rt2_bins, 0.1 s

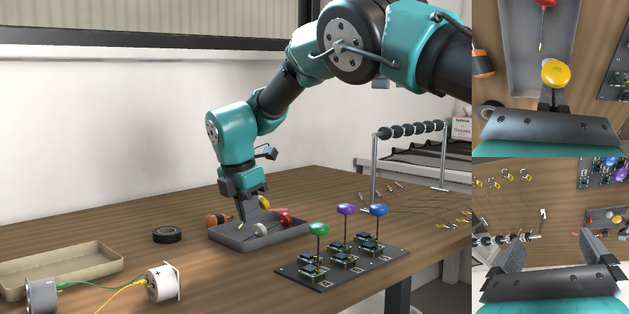R 657 -258 328, 0 0 -100, 0 100 0, 94. L 789 60 68, -4 -25 -97, -99 14 0, 2. Camera 117 720 357, 72 -67 -18, -68 -73 -1

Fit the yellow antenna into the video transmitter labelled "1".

0 128 128 128 128 128 128 0 117 128 130 115 132 123 255
